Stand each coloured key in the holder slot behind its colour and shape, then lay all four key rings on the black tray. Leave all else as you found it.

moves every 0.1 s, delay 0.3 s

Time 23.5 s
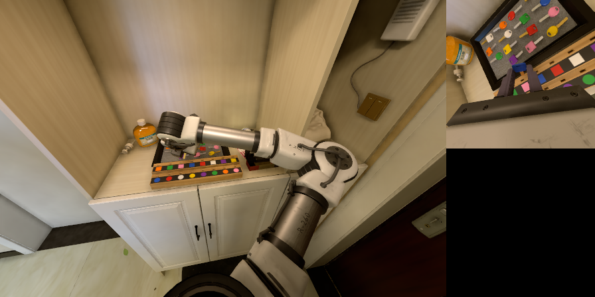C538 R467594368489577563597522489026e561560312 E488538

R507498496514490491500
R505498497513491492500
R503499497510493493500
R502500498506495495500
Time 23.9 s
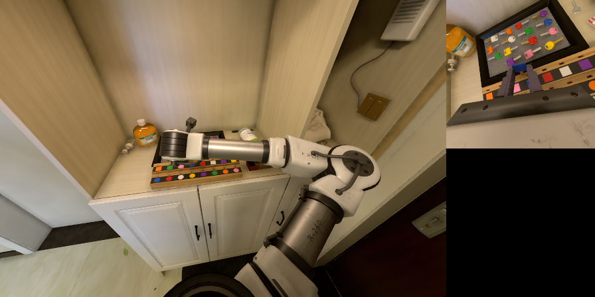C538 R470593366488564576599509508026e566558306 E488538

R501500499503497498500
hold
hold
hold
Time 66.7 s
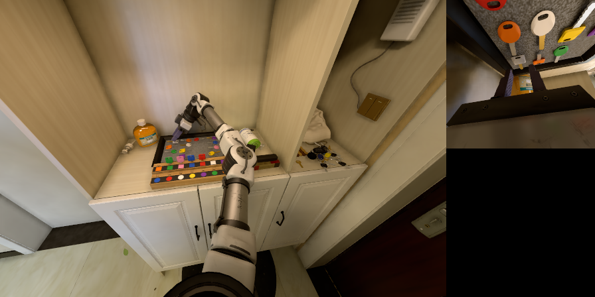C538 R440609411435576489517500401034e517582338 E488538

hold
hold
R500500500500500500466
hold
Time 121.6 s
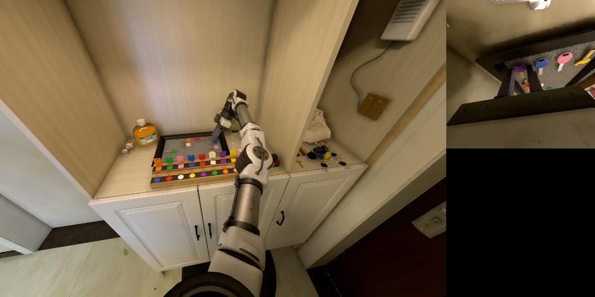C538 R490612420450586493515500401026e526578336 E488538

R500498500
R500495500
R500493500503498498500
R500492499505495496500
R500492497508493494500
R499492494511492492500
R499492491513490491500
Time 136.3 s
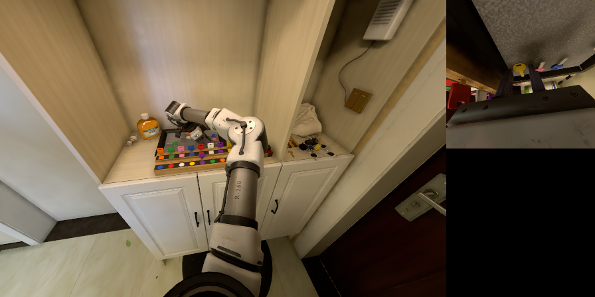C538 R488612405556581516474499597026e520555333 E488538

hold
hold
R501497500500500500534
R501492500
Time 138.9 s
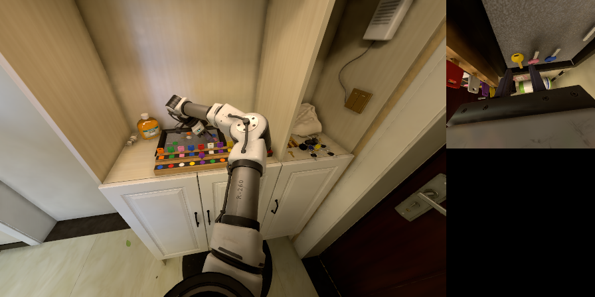C538 R489608407555581520466500594034e522553332 E488538

R500505500
hold
hold
R500500500500500500466
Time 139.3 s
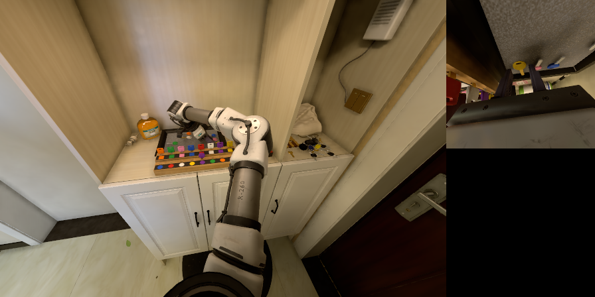C538 R489612407555581521465500594034e522554332 E488538

hold
hold
hold
hold
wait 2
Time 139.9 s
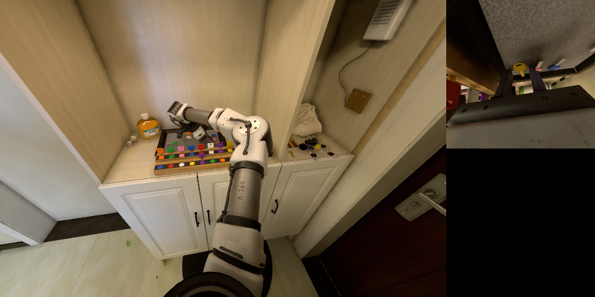C538 R490612407555581521465500594027e522554332 E488538

hold
R500498500
R500495500500500501500
R500492500502502503500
R500490499503504505500
R499489498505507509500
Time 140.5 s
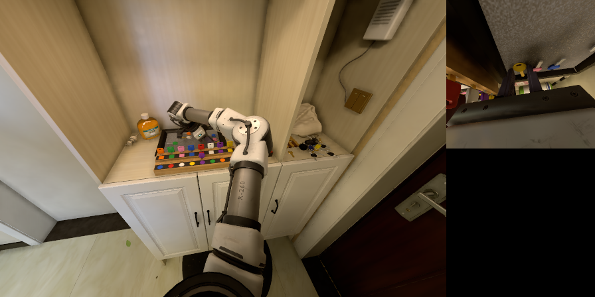C538 R489611407554581521465500594026e522554332 E488538

R497488496506509511500
R496486493507511513500
R495486491508511514500
R495486490508511515500
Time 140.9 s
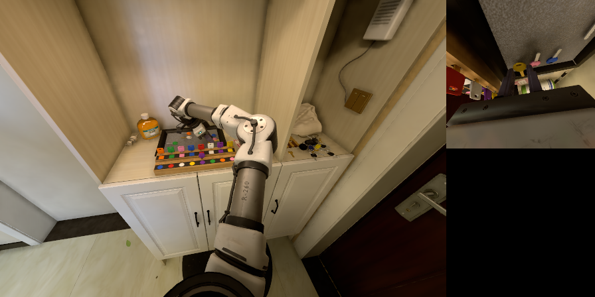C538 R489607406547586522474490596026e526552330 E488538

R494486490508512515500
R493485489508512514500
R492485487508512514500
R492485486508511515500
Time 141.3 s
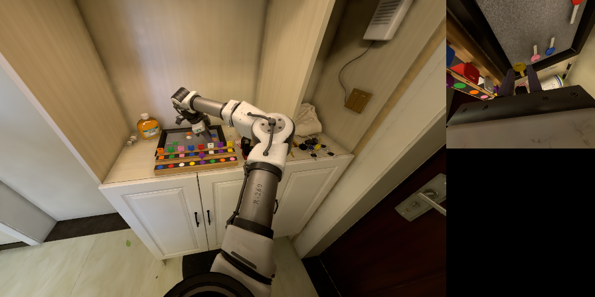C538 R487601402533591525493475597026e534549326 E488538

R492486486508511515500e522507491
R491487486508511515500e522515494
R491488486508512514500e520513493
R492488485508512514500
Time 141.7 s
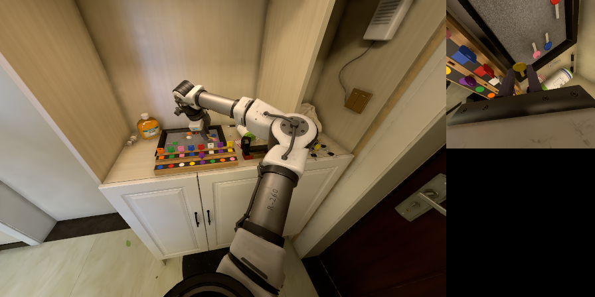C538 R483595397518593532515465592026e543549321 E488538

R491489484508512514500
R491490484508511515500
R491492485508511515500
R492495485508511515500
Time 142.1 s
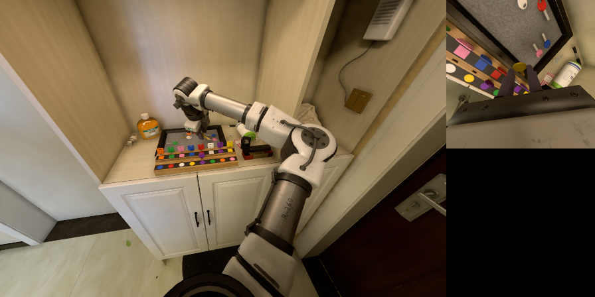C538 R479589390504591542541460582026e551553317 E488538

R492497485508512514500
R492499485508512514500
R492501485508511514500
R492504485508511515500
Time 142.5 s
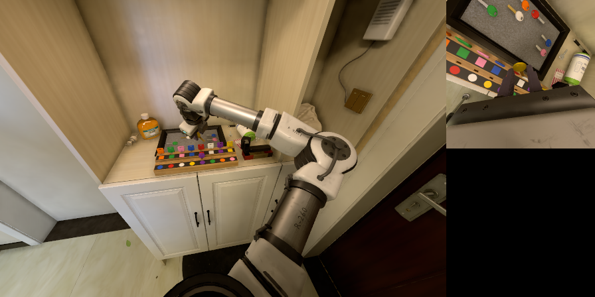C538 R476587384495585552559461571026e558555313 E488538

R493506485508511515500
R493507486508511515500
R494508487508512514500e510508492
R495510488508512514500e509508493
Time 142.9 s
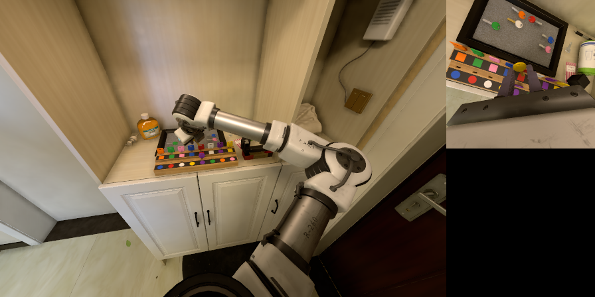C538 R473588378487577563577468555026e564560309 E488538

R496510489508511514500
R496510490508511515500
R497509491508512514500
R498509492508511513500
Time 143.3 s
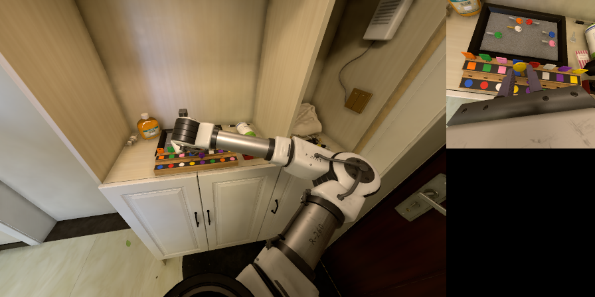C538 R471592373483566573590480538026e568564306 E488538

R499508494507510512500
R500506497506508510500
R499504499504506507500
R499502500502503504500
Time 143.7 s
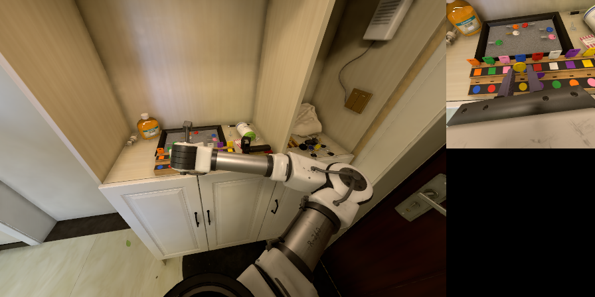C538 R470596370484554583597495522026e569573307 E488538

R499501500
hold
hold
R501503500
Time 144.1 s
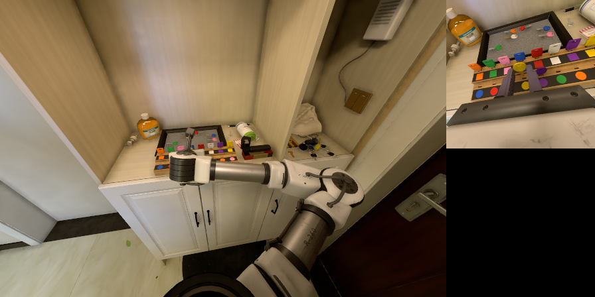C538 R470597370485550585599501517026e568576308 E488538

R501506500
R501507500
R500505500
R500504500
R500505500500500501500
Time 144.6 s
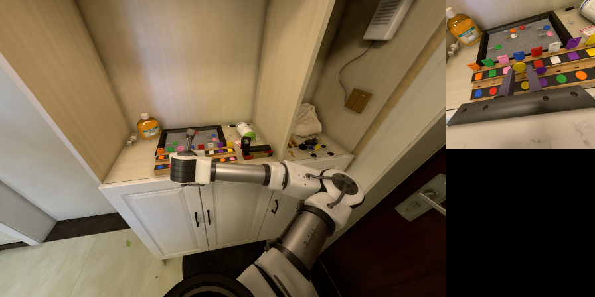C538 R470598370485550585599501517026e569577308 E488538

R500507500
R500509500
R500510500
R500509500
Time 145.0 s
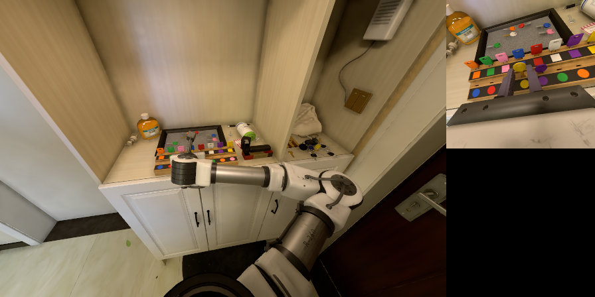C538 R470600370485550585599502517026e569579307 E488538

R500507500
R500505500
hold
hold
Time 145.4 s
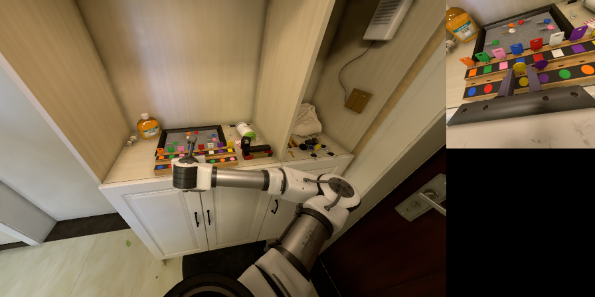C538 R470604370485550585599502517026e569581307 E488538

hold
R500500500500500500510
R500500500500500500509
hold
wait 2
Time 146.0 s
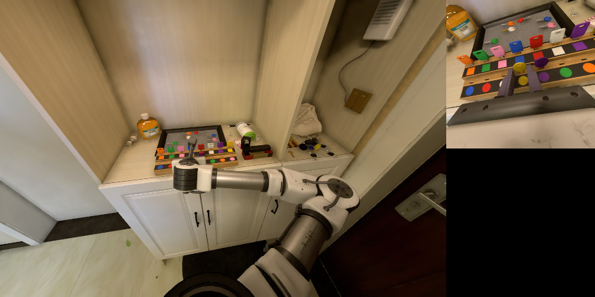C538 R470605370485550585599502517026e569582307 E488538

hold
R500499500499500499500
R500495500497500499500
R500490501493500499500e498484502
R500486501488500498500
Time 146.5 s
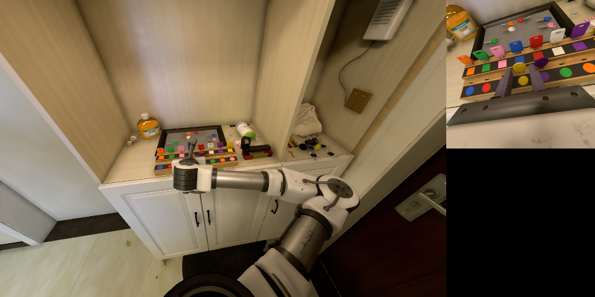C538 R470605370485550585599501517035e569581308 E488538

R500482502484500497500
R499480503482500497500
R498480505482503500500
R496483507484507505500
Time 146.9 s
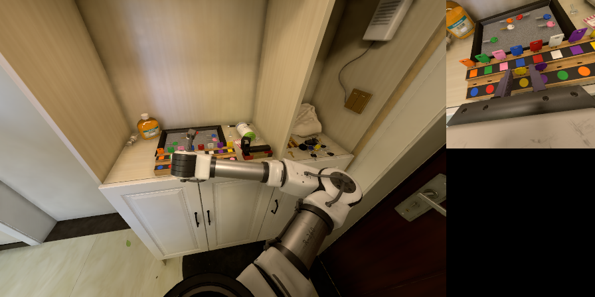C538 R470600370486563577599501517035e567574309 E488538

R495487510486511508500
R493491512487513509500
R491494513487514509500
R490497514487514509500
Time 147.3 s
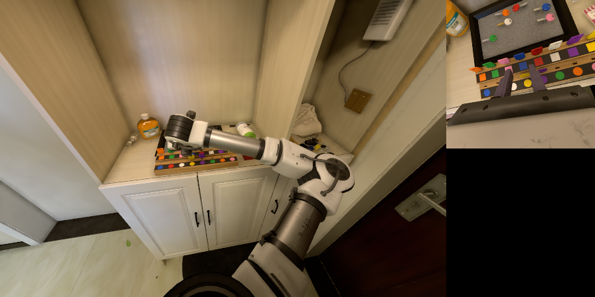C538 R469593373488578561599509507035e561568314 E488538

R490498515487514508500
R489500516488513509500
R488502517488513509500
R487504517487514509500
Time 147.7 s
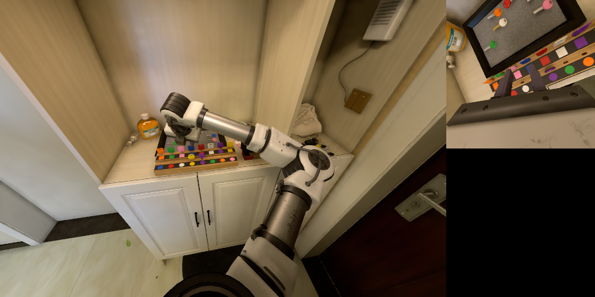C538 R465591378489587547597521485035e553567321 E488538

R487505517487514509500
R487506517487513509500
R487506517488513509500
R486507517488513509500
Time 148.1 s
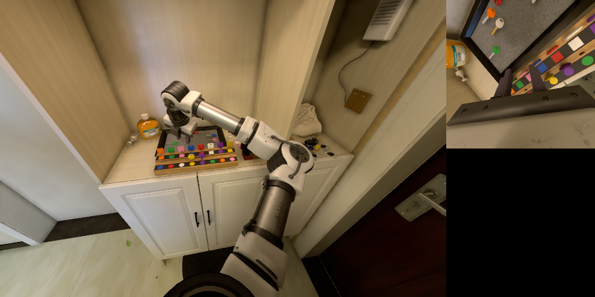C538 R460592385485593533588528462035e544569327 E488538

R486509517487513509500
R486510516487513509500
R486510516488514509500
R486509515488514509500
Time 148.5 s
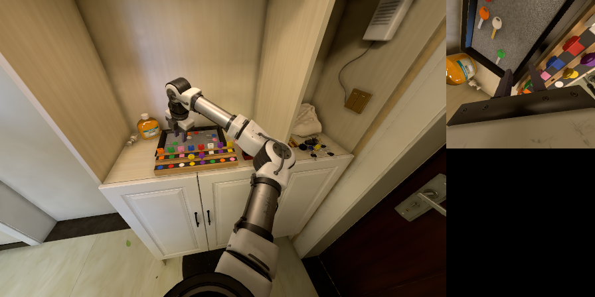C538 R454595392478596519576529441035e536571331 E488538

R487510515487514509500
R487510515487513509500
R487510514488513509500
R488509513488513509500
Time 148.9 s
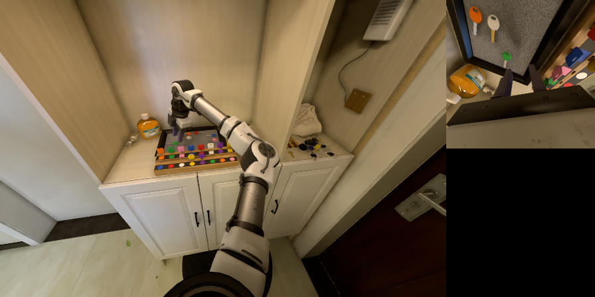C538 R449599398468595506559525423035e528575335 E488538

R489509512487514509500
R490508511487514509500
R491508509488513509500
R493507508489512509500
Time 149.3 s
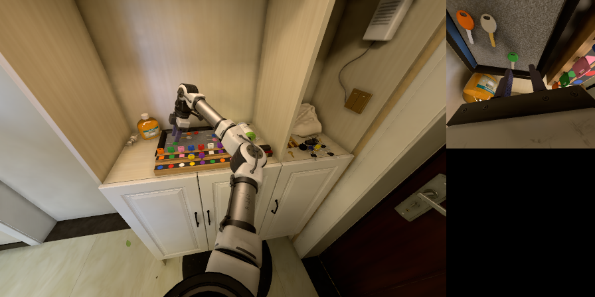C538 R444603404457590496540515410035e520579337 E488538

R494505507490510507500
R496503504493508505500
R498501502496505503500
R500500501498502502500
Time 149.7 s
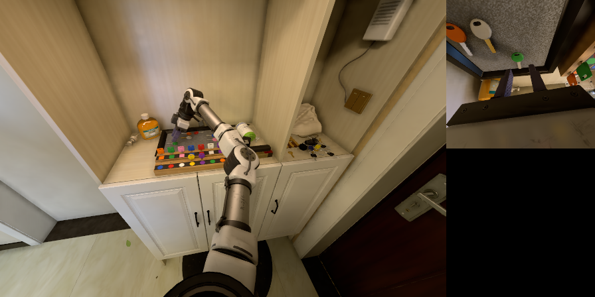C538 R440606407445583490523503403035e516582338 E488538

hold
hold
hold
R500506499
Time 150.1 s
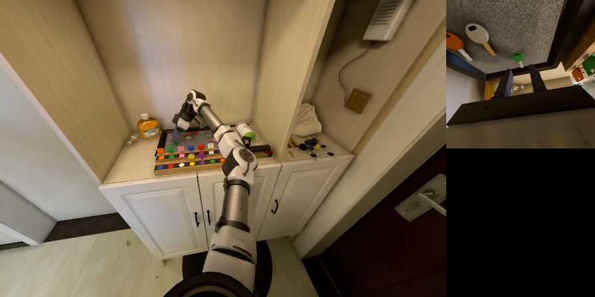C538 R440607408442581489518500402035e516583338 E488538

R501512499500499500500
R501514500
R500511500
R500508500
R500505500
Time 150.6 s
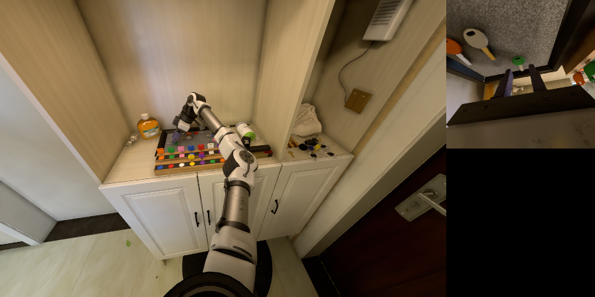C538 R440610408443581488519500402035e517585338 E488538

hold
hold
R500500500501500499466
hold
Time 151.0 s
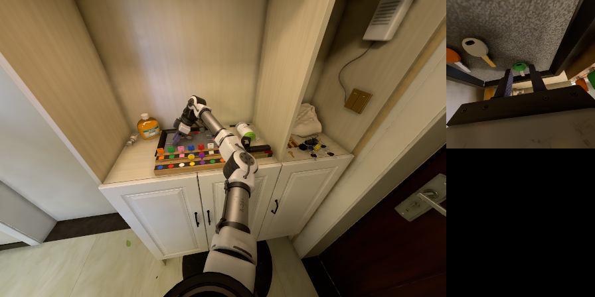C538 R440613408442581489519500402035e517587338 E488538

R500500500500500500500
hold
hold
hold
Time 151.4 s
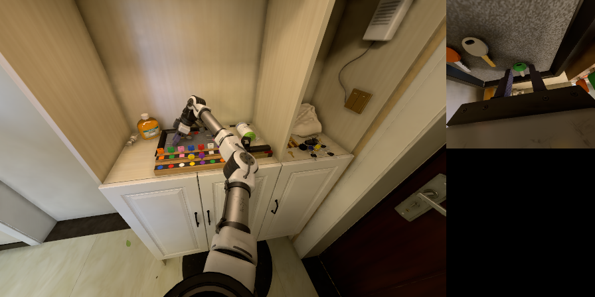C538 R440613408443581489519500402035e517586338 E488538

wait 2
R500497500
R500495499
R500492499503498498500
R501490499506496496500
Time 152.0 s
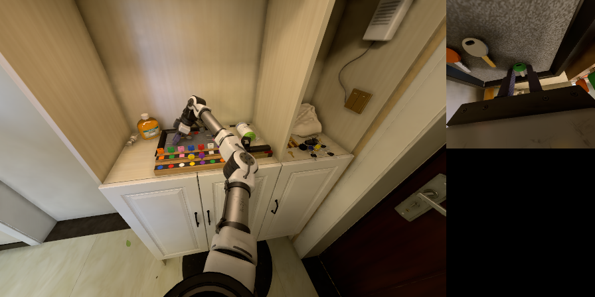C538 R440612408443581489519500402026e517586338 E488538

R504488498509493494500
R508488496511491492500
R511487493512490491500
R513486491513490491500
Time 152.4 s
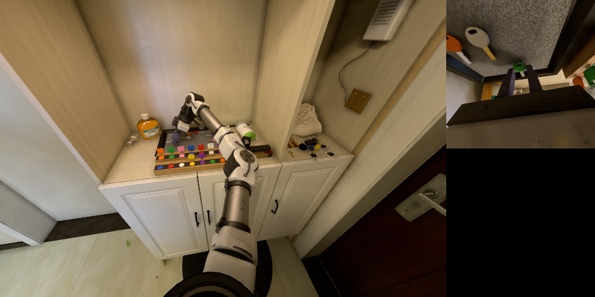C538 R441609407447585492525506403026e518583338 E488538

R515485489514489490500e519491494
R517485488514489490500
R519485487514489490500
R521484487514489490500
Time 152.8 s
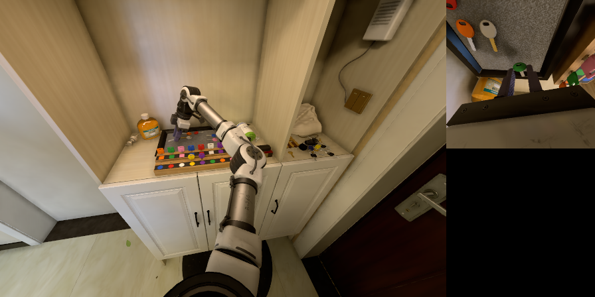C538 R446602403461592504542521412026e524578336 E488538

R522485486514489490500
R522485486514489490500
R523486485514489490500
R523486485514489490500
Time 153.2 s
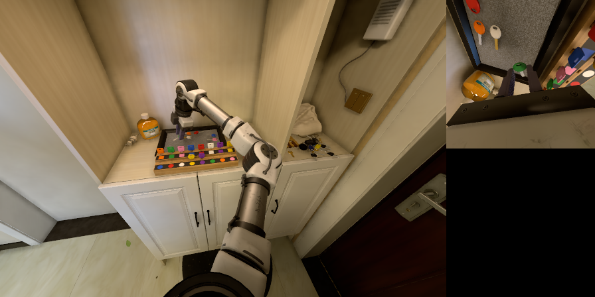C538 R454596398471594516557530423026e534573332 E488538

R524488485514489490500
R524489485514489490500
R524490485514489490500
R523492485514489490500
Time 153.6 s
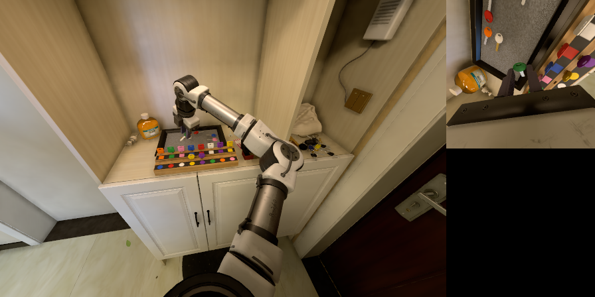C538 R464590392481593532572535440026e545569326 E488538

R523494485514489491500
R523497486514489491500
R522500487514489490500
R521503487514490490500
